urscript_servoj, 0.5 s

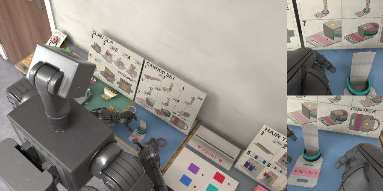R joints 4 41 -51 115 4 -46 86, 382 -77 45, 1 55 -84, 98 -15 -9, 39, tips 13 4 104, 12 74 105, 5 37 62, -8 34 55, -18 33 50. L joints 1 21 -42 105 -9 -49 88, 437 30 41, 18 -57 -80, -93 -36 5, 39, tips 13 -4 104, 13 -74 105, 5 -37 62, -8 -34 55, -18 -33 50. Torso joints 834. Base. Camera -174 -412 1275, 51 33 -79, 62 -78 7
servoj([0.0611, 0.7127, -0.8829, 2.0147, 0.0723, -0.8029, 1.5072]) # right
rq_move(133) # right
set_thumb([0.013, 0.004, 0.104]) # right
set_index([0.012, 0.074, 0.105]) # right
set_middle([0.005, 0.037, 0.062]) # right
set_ring([-0.008, 0.034, 0.055]) # right
set_little([-0.018, 0.033, 0.050]) # right
servoj([0.0130, 0.3697, -0.7353, 1.8392, -0.1637, -0.8536, 1.5440]) # left
rq_move(132) # left
set_thumb([0.013, -0.004, 0.104]) # left
set_index([0.013, -0.074, 0.105]) # left
set_middle([0.005, -0.037, 0.062]) # left
set_ring([-0.008, -0.034, 0.055]) # left
set_little([-0.018, -0.033, 0.050]) # left
set_torso([0.834])
set_base([0.000, 0.000, 0.0000])

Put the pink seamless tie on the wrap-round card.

servoj([-0.2138, 0.7227, -0.6390, 2.1130, -0.2543, -0.8716, 1.8117]) # right
rq_move(134) # right
set_thumb([0.013, 0.005, 0.104]) # right
set_index([0.013, 0.074, 0.105]) # right
servoj([0.0185, 0.4407, -0.8522, 1.8854, -0.0330, -0.8773, 1.4199]) # left
